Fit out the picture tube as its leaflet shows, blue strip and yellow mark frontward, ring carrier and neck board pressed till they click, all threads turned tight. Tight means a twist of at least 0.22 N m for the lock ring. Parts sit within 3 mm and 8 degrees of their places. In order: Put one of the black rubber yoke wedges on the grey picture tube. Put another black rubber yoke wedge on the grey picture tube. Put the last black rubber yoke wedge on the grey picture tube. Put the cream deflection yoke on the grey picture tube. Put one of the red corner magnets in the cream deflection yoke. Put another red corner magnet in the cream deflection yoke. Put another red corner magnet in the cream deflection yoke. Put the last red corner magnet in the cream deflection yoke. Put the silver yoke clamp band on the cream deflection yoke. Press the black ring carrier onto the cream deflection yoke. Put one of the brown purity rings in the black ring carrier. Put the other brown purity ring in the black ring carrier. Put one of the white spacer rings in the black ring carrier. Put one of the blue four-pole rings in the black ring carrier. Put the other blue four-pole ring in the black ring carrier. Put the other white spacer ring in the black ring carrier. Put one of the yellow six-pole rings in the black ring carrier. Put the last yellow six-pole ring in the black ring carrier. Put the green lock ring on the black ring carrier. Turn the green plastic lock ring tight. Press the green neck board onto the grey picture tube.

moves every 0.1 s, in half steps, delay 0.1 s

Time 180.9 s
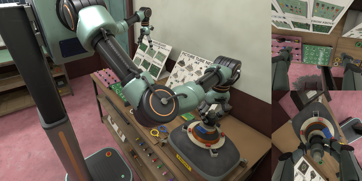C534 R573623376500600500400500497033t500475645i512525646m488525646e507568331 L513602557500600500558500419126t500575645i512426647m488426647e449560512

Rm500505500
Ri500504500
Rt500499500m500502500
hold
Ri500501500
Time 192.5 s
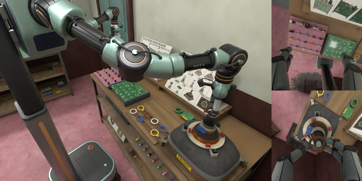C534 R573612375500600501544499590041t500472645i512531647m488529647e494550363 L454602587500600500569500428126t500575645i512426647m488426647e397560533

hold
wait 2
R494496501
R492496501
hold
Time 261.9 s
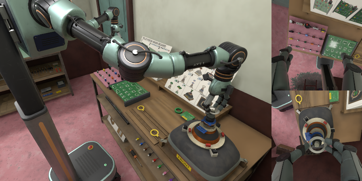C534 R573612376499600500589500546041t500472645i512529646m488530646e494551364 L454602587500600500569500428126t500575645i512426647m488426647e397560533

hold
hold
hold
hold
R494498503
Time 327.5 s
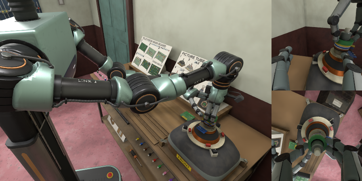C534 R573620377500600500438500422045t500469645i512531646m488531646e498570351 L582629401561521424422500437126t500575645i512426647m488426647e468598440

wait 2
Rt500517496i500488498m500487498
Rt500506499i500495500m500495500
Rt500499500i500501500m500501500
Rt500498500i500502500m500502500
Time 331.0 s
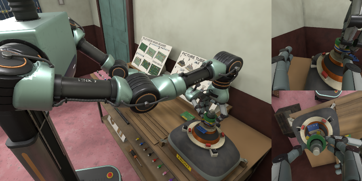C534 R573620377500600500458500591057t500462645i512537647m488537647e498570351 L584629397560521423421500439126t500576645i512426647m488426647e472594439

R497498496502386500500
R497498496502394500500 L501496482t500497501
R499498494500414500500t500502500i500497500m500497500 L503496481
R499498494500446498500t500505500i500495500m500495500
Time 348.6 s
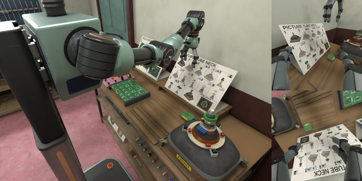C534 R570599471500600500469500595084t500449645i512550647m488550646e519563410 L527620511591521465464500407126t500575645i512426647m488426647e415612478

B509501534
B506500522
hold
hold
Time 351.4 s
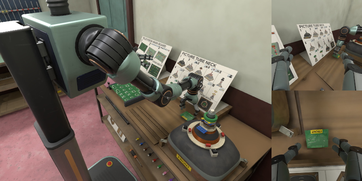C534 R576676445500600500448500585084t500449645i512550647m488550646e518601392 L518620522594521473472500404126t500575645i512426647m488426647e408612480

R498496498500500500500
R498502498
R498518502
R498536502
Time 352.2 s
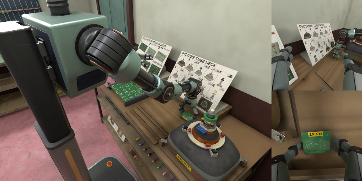C534 R576684445500600500448500585084t500449645i512550647m488550646e520598395 L518620522594521473472500404126t500575645i512426647m488426647e408612480

hold
Rt500507500i500496500m500495500
Ri500495500
Rm500495500
Rt500497500i500495500m500495500
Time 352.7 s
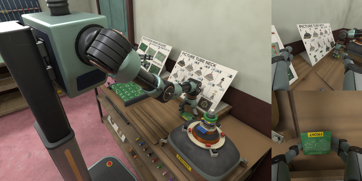C534 R576684445500600500448500585077t500453645i512548647m488547646e520597395 L518620522594521473472500404126t500575645i512426647m488426647e408612480

Ri500495500m500499500
Ri500495500
Ri500495500m500501500
Ri500495500
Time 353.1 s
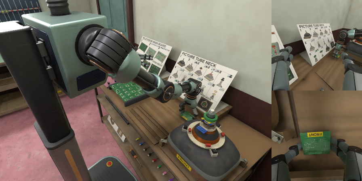C534 R576684445500600500448500585076t500451645i512543647m488545646e520597395 L518620522594521473472500404126t500575645i512426647m488426647e408612480

Rt500506500i500497500m500496500
Rt500512500i500494500m500492500
Rt500517499i500491499m500488499
Rt500514499i500489498
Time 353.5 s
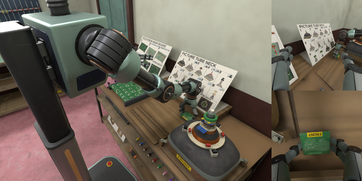C534 R576684445500600500448500585072t500453646i512541647m488542646e520597395 L518620522594521473472500404126t500575645i512426647m488426647e408612480

Rt500515499i500487498m500489499
hold
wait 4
R498496500
hold
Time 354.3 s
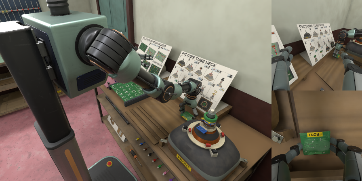C534 R576684445500600500448500585071t500453646i512541646m488542646e520597395 L518620522594521473472500404126t500575645i512426647m488426647e408612480

hold
hold
R497486496
R497472496
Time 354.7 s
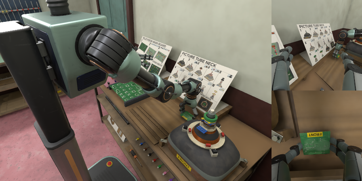C534 R576684446500600500448500585071t500453646i512541646m488542646e520597396 L518620522594521473472500404126t500575645i512426647m488426647e408612480

R497462496
R498462498
R500476498
hold
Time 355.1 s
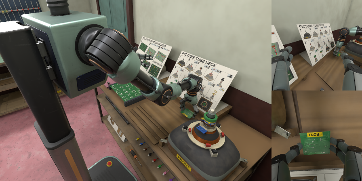C534 R576677446501600500448500585071t500453646i512541646m488542646e518600393 L518620522594521473472500404126t500575645i512426647m488426647e408612480

hold
hold
R498496498
R498488498e505488503 L498490498e504492501
R498476498e505474503 L498476498e504478501
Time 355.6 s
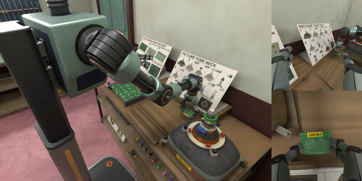C534 R576677445500600500448500585071t500453646i512541646m488542646e518600393 L518620522594521473472500404126t500575645i512426647m488426647e408612480

R498462498e505458505 L498462498e504462501
R498452498e503452504 L497452496e504456501
R498440498e502452502 L497442496e503452504
R498442498e502454502 L500444498e505454503
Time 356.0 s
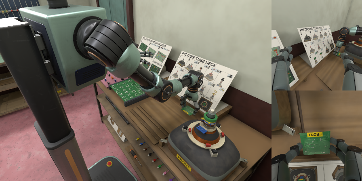C534 R576670446500600500448500585071t500453646i512541646m488542646e518594393 L518613522594521473472500404126t500575645i512426647m488426647e408605480

R498450498e505452503 L500450498e505454503
R498454498e505450503 L500452498e504454501
R500454498e505450503 L498454498e502454502
R500454498e505452503 L498456498e504456501
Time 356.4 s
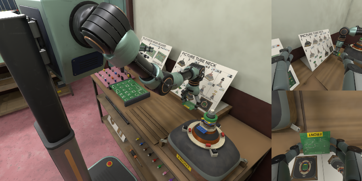C534 R576659446500600500448500585071t500453646i512541646m488542646e518585393 L518602522594521473472500404126t500575645i512426647m488426647e408596480

R498454498e505452503 L498458498e504456501
R498454498e505452503 L498456498e504456501
R498454498e505450503 L500454498e504454501
R497464496e507450505 L500464498e504456501
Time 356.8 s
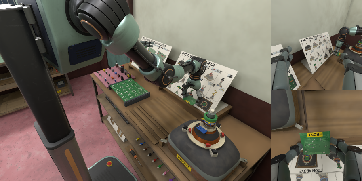C534 R576649446500600500448500585071t500453646i512541646m488542646e518573393 L518592522594521473472500404126t500575645i512426647m488426647e408584480

R497476496e507458507 L500476498e504466499
Re507478505 L498490498e504484501
R500498498 Le502498502
hold
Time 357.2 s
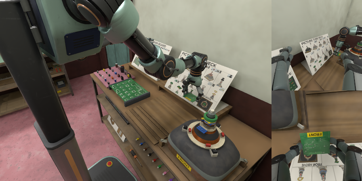C534 R576645445500600500448500585071t500453646i512541646m488542646e518568393 L518589522594521473472500404126t500575645i512426647m488426647e408580480

hold
hold
hold
B499502500
hold
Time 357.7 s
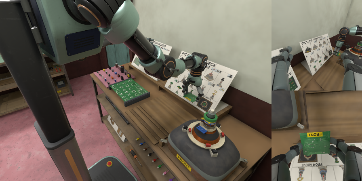C534 R576645446500600500448500585071t500453646i512541646m488542646e518568393 L518588522594521473472500404126t500575645i512426647m488426647e408580480

hold
hold
hold
hold
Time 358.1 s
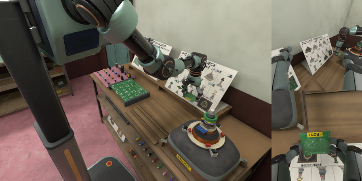C534 R576645446500600500448500585071t500453646i512541646m488542646e518568393 L517588522594521473472500404126t500575645i512426647m488426647e408580480

hold
hold
R499482478
R501466457
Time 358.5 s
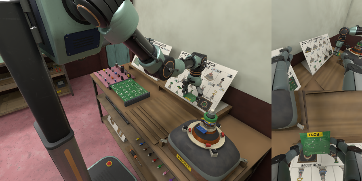C534 R576645446500600500448500585071t500453646i512541646m488542646e518568393 L518588522594521473472500404126t500575645i512426647m488426647e408580480

R505448432
R507436416
R506432410
R506430408
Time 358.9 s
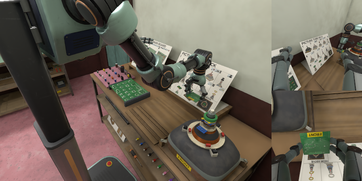C534 R577634431501600500448500585071t500453646i512541646m488542646e515577378 L518588522594521473472500404126t500575645i512426647m488426647e408580480

R506430408
R506432410
R505430406
R506432408500502500500
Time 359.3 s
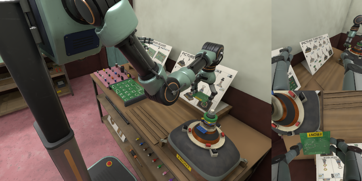C534 R578622414501600500448500585071t500453646i512541646m488542646e518578363 L518588522594521473472500404126t500575645i512426647m488426647e408580480

R503434404
R502440409
R500454423
R501466443
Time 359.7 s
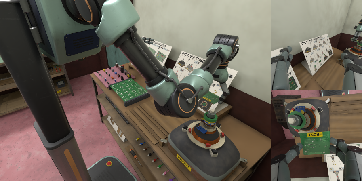C534 R579608395501600500448500586071t500453646i512541646m488542646e524571340 L518588522594521473472500404126t500575645i512426647m488426647e408580480

R500482472
hold
hold
hold
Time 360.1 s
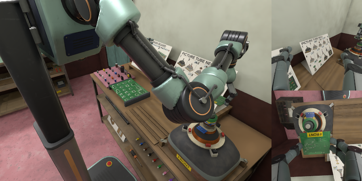C534 R580604388501600500448500586071t500453646i512541646m488542646e527565330 L518588522594521473472500404126t500575645i512426647m488426647e408580480

hold
R497496496
R492496489
R482498475
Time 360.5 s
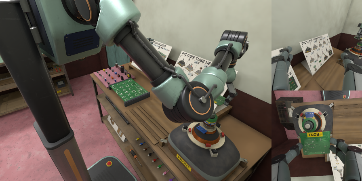C534 R580604388501600500448500586071t500453646i512541646m488542646e527564329 L518588522594521473472500404126t500575645i512426647m488426647e408580480

R474500462
R468500452
R471502458
R479506471
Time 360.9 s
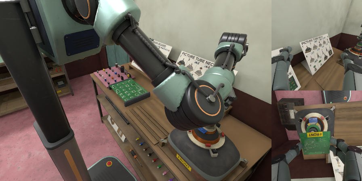C534 R576605381501600500448501586071t500453646i512541646m488542646e527557318 L518588522594521473472500404126t500575645i512426647m488426647e408580480

R490510487
R495512497
R496514501
R498516498
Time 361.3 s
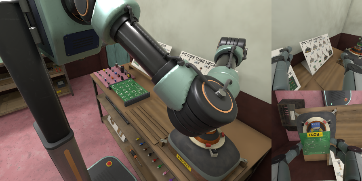C534 R573607377501600500448500586071t500453646i512541646m488542646e526552312 L518588522594521473472500404126t500575645i512426647m488426647e408580480

R497512496
R496504499
hold
hold
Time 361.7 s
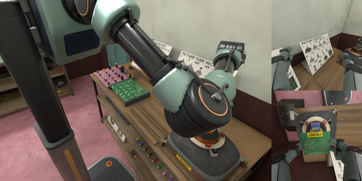C534 R573610377501600500448500586071t500453646i512541646m488542646e525554313 L518588522594521473472500404126t500575645i512426647m488426647e408580480

Rt500511499i500491499m500492499
Rt500504500i500497500m500497500
Rt500499500i500501500m500501500
Rt500498500i500502500m500502500
Rt500497500i500503500m500503500
Rt500496500i500504500m500504500
Ri500506500m500506500
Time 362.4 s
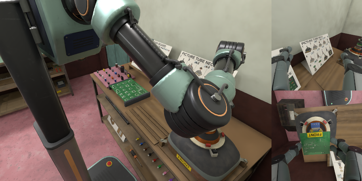C534 R573610377501600500448500586077t500450645i512544647m488544646e525554313 L518588522594521473472500404126t500575645i512426647m488426647e408580480

Rt500499500
Rt500501500
hold
R498496498
R495488495
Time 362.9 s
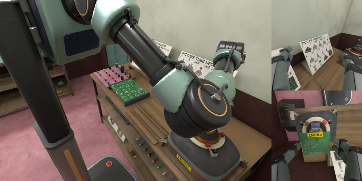C534 R573610377501600500448500586083t500449645i512549647m488549646e525554313 L518588522594521473472500404126t500575645i512426647m488426647e408580480

R495480493
R495478493
R495480497
R496486499
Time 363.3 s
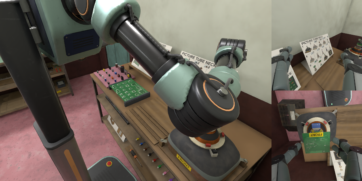C534 R573607376501600500448500586083t500449645i512549647m488549646e527550311 L518588522594521473472500404126t500575645i512426647m488426647e408580480

hold
hold
Rt500506500i500496500m500495500
Rt500513500i500488500m500487500
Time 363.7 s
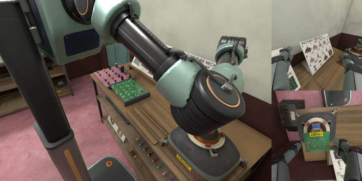C534 R573605376501600500448500586083t500449645i512549647m488549646e527549310 L518588522594521473472500404126t500575645i512426647m488426647e408580480

Ri500488500
Ri500488500m500488500
Rt500508500i500490500m500494500
Rt500504500i500495500m500495500
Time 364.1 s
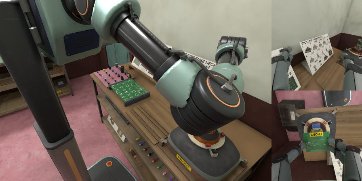C534 R573605376501600500448500586055t500463646i512534647m488535646e527549310 L518588522594521473472500404126t500575645i512426647m488426647e408580480

Rt500505500i500496500m500495500
Rt500501500i500499500m500499500
Rt500506499i500495499m500496499
Rt500502500i500498500m500499500
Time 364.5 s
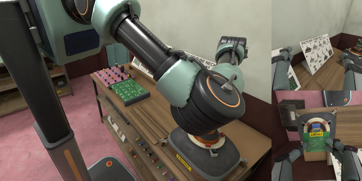C534 R573605376501600500448500586048t500466646i512531647m488532646e527549310 L518588522594521473472500404126t500575645i512426647m488426647e408580480

Rt500507499i500495499m500495499
Rt500500501i500501500m500500501
Rt500499500
R498502498
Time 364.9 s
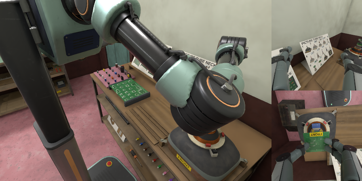C534 R573605376501600500448500586041t500471645i512528646m488529646e527549310 L518588522594521473472500404126t500575645i512426647m488426647e408580480

R498508498t500499500
R498512500
R498510500
R498510498
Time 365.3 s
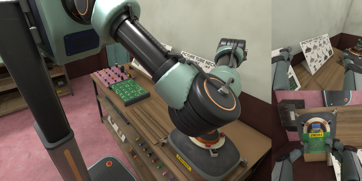C534 R573607376501600500448500586044t500469645i512530646m488530647e526551311 L518588522594521473472500404126t500575645i512426647m488426647e408580480

R498514498
R498518498i500501501
R500522498
hold
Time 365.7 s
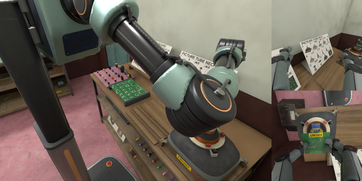C534 R573608376502600500448500586044t500468645i512529646m488529646e526551311 L517588522594521473472500404126t500575645i512426647m488426647e408580480

hold
Rt500502500m500502501
Rt500503500i500503502
R499518496m500503501
R499506496i500504502
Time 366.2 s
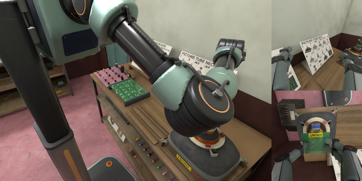C534 R573608377501600500448500586044t500468645i512528646m488529646e526552312 L517588522594520473472500404126t500575645i512426647m488426647e408580480

R497492496t500498500i500509502m500508501
R492472501t500487500i500520501m500519500
R485454508t500478500i500526499m500522499
R474438514t500481500i500517499m500517500
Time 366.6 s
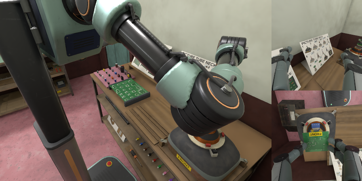C534 R572603377501600500448500586071t500457646i512546648m488545647e528548310 L518588522594521473472500404126t500575645i512426647m488426647e408580480

R469434519i500507499m500508500
R473442519
R482462513
R491480506
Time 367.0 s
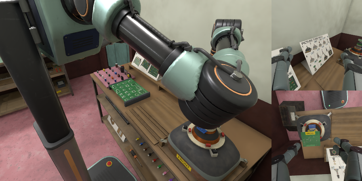C534 R567592381501600500448500586089t500446645i512553647m488553647e531544310 L518588522594521473472500404126t500575645i512426647m488426647e408580480

R496492501
hold
hold
hold
hold
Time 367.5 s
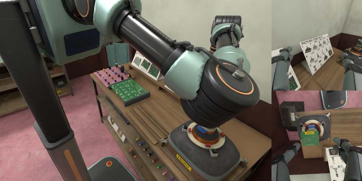C534 R567591381501600500448500586090t500446645i512553647m488553647e531543310 L518588522594521473472500404126t500575645i512426647m488426647e408580480

hold
R496500499
hold
R496498499
hold
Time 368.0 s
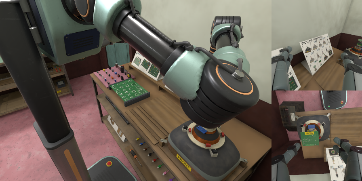C534 R567591381501600500448500586090t500446645i512553647m488553647e531544310 L518588522594521473472500404126t500575645i512426647m488426647e408580480

hold
hold
hold
hold
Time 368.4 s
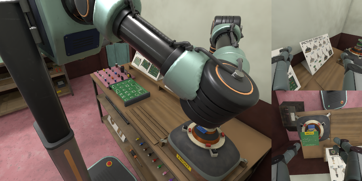C534 R567591381501600500448500586090t500446645i512553647m488553647e531544310 L518588522594521473472500404126t500575645i512426647m488426647e408580480

hold
hold
